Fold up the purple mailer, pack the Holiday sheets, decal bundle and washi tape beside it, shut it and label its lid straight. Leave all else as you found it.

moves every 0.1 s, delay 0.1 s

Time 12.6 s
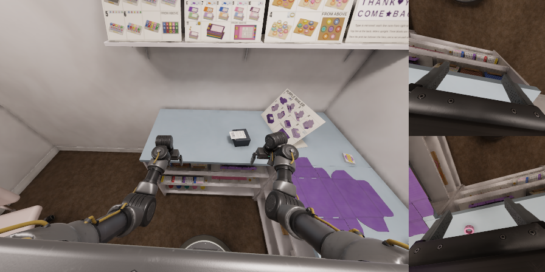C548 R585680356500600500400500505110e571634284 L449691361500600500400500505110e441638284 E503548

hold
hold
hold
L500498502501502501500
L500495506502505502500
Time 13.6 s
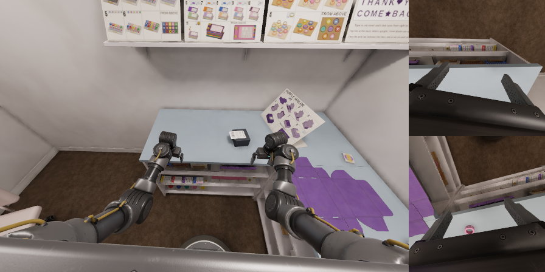C548 R585680356500600500400500505110e571634284 L450685368490599511404487526110e438636286 E503548

L512476520511529515500
L516475519511532516500
L523474518512534516500e478486518
L532473517513535515500e479483522
L544469516515535511500e482479525
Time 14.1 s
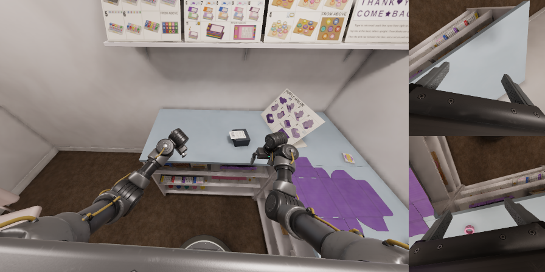C548 R585680356500600500400500505110e571634284 L459672378477589540438455564110e428632292 E503548

L560464514517535504500e486474529
L575459510516535497500e491467534
L586456501514535491500e496461538
L587458488508534487500e499455539
L579465473501533487500e500450539
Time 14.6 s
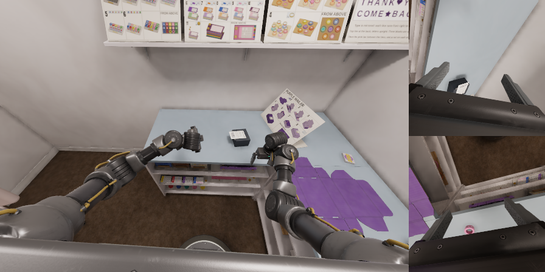C548 R585680356500600500400500505110e571634284 L494653382511572569482433572110e421617309 E503548

L561476461495530490500e500446536
L539490453489527496500e499445531
L516500449484523501500e499442527
L494507451481517507500e499444522
L475512455480512512500e499446518
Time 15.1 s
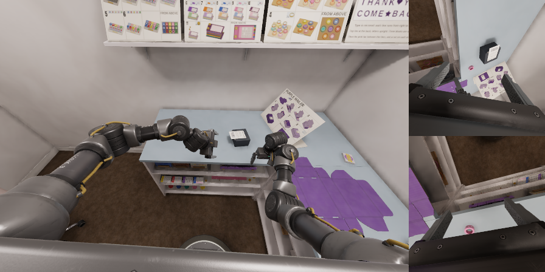C548 R585680356500600500400500505110e571634284 L515646361544578544513446583110e421590326 E503548

L461512461480507515500e499447514
L451510467481502517500e498452510
L445505473483498518500e500455507
L444502478485496518500e500458505
L448498483487494516500e500463503
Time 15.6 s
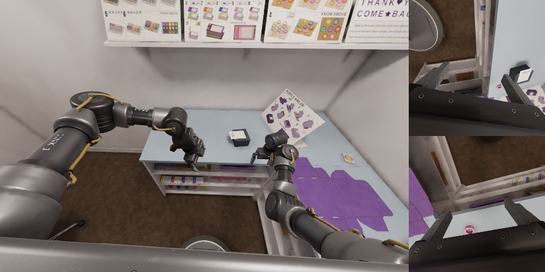C548 R585680356500600500400500505110e571634284 L492651343522597514529480594110e420565332 E503548

L455496487489494514500e499471501
L464495490492494512500e499479501
L474495493495495509500e502485500
L485496496497497505500e500490500
L494497499
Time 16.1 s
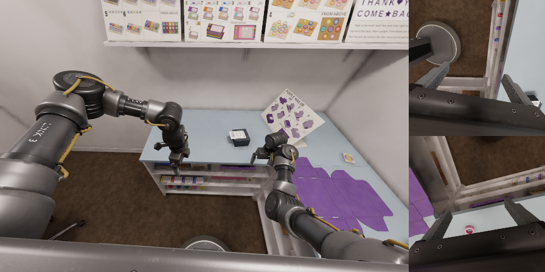C548 R585680356500600500400500505110e571634284 L473650338501600501521499598110e419552332 E503548

hold
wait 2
L501500499
R499498502501499500500
R497496507503498499500
R495493513505496498500 L500500500
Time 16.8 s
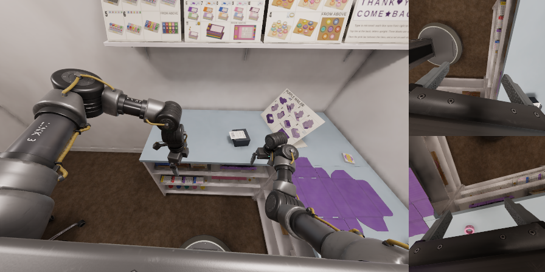C548 R585680357500600500400500504110e571634284 L472649338500600500521500598110e418551332 E503548

R492490519506494497500
R489487524508491496500
R485484528510489496500
R481482530512487496500
R476478533514485495500
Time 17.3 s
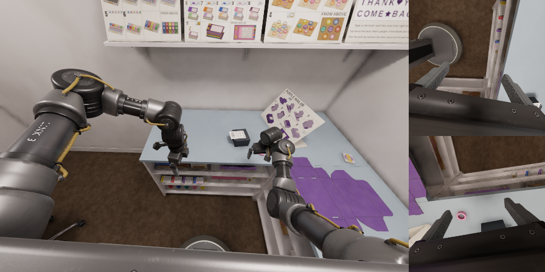C548 R580675367505599513400506492110e572632287 L472650338501600500521500598110e419551332 E503548

R470476534515483495500
R463475533515480495500
R457476531515478496500e507491512
R451477527515476496500e509490513
R449476523515474495500e511489512
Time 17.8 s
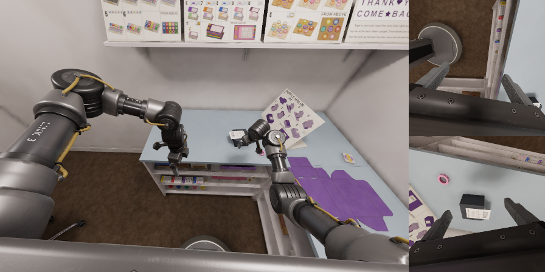C548 R564663383505592539409520464110e575628292 L472649338501600500521500598110e419551332 E503548

R452474519516472495500e516488511
R458473515517472495500e524485511
R470479509515475497500e534483509
R482488503512478499500e542480506
R493499495509480501500e547479503 L501500500500500501500
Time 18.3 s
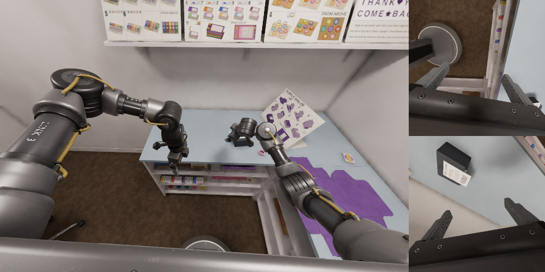C548 R542651392489578562435541436110e585621298 L472649338501600500521500598110e419551332 E503548

R499508486505481501500e550477499
R505518476501481502500e551474497
R512525466497481502500e551472493
R520532456493482503500e550471490
R528536446489484503500e549470486
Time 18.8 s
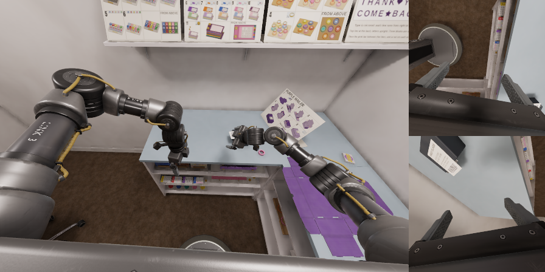C548 R541656384468573560459546421110e609609297 L472649338500600500521500598110e419551332 E503548

R536538437485486504500e547469483
R542537428482488505500e545469479
R546533422479491506500e542468477
R539523425478493505500e532469483
R515504449480493501500e511470506
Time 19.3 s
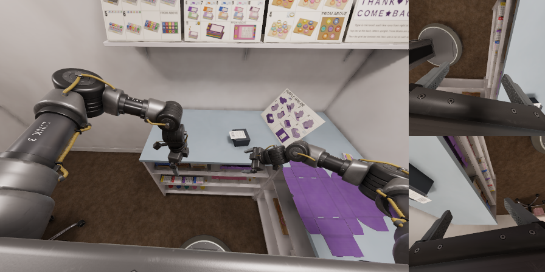C548 R559675351451582530476521405110e632594288 L472649338500600500521500598110e419551332 E503548

R489487480484492496500e489471530
R479478500488492492500e477469542
R484476506491494488500e474468541
R492475507493495486500e474465537
R500475506495496486500e475465532
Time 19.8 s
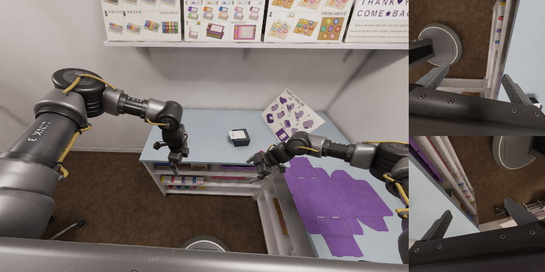C548 R559670339457590502488497401110e630579299 L472649338500600500521500598110e420551332 E503548

R506474507496497486500e476466527
R509475508497499485500e477467523
R510476509498500485500e478468519
R510478508499500486500e480470516
R511479508500500488500e484474512
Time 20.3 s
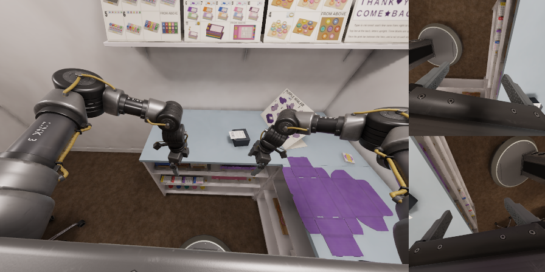C548 R562658343481598495490493401110e618562313 L472649338500600500521500598110e419551333 E503548

R511482506500500490500e486477509
R510484505501501492500e488481507
R508488504501501493500
R505493503
R502496502500500498500
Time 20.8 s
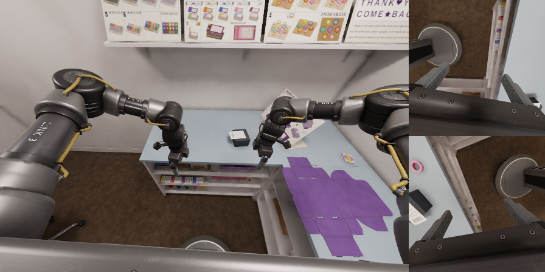C548 R567650346497600496488496401110e611552317 L472650338500600500521500598110e419551333 E503548

hold
hold
hold
B501500499
B503500495
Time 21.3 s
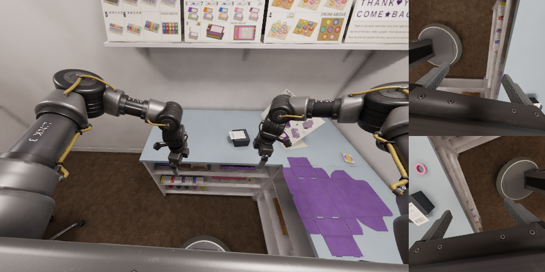C548 R567649347499600496488496401110e611551317 L472650338500600500521500598110e419551333 E503548

B506500487
B509500479
R502501501 B513500471
B517499464
R502501500 B521499456
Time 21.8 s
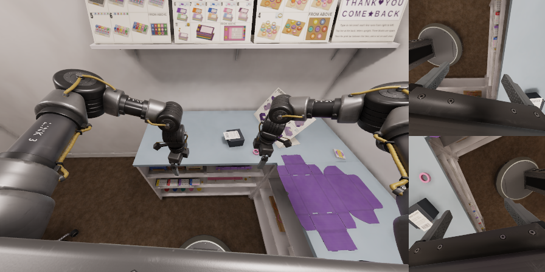C548 R568648347499600496488496401110e610551318 L472650338500600500521500598110e418551331 E503548

B524499450
L501500501 B527499444
B530498436
R501500500 L502500501 B532498432
R502500500500501500500 B535498428
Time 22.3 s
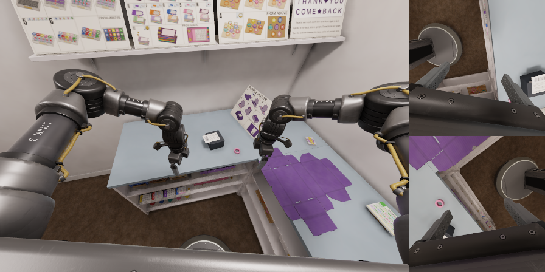C548 R568649346499600496488496401110e609551318 L472650338500600500521500598110e417551329 E503548

B537497423
R501500500 B538497419
B539497416
B541497415
R501500499 B542496412
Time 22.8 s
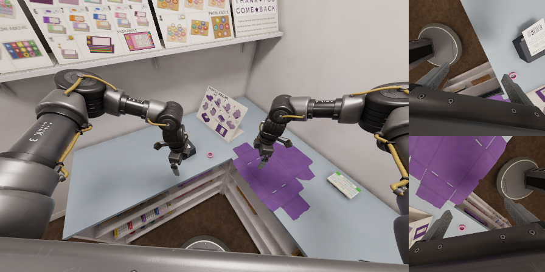C548 R568649346499600496487496401110e608551318 L472650338500600500521500598110e416551328 E503548

B542496413
B541496413
B541496415
B540496415
B540497417
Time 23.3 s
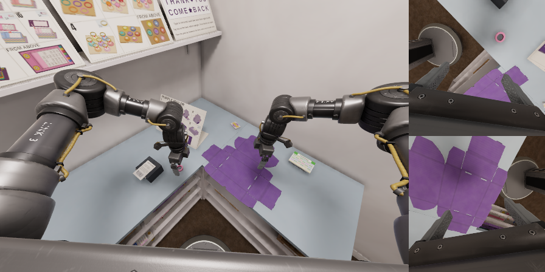C548 R568649346499600496487496401110e608551318 L472650338500600500521500598110e416551327 E503548

B538497420
B537497423
B535497425
B532497433
R500499499 B530498438
